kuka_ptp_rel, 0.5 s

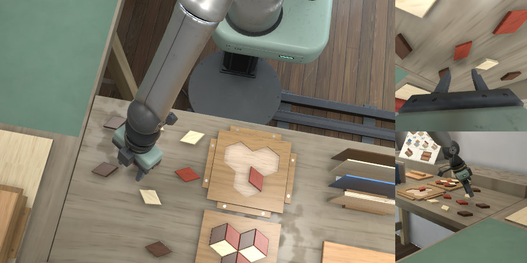R joints 11 28 -14 114 10 16 1, 543 -225 56, 34 -21 -92, 54 84 0, 50. Torso joints 508. Camera 700 -30 990, -28 -6 -96, -19 98 0

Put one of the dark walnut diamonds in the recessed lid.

PTP_REL {A1 4.85, A2 5.82, A3 -1.60, A4 -7.90, A5 1.78, A6 2.90, A7 1.20}
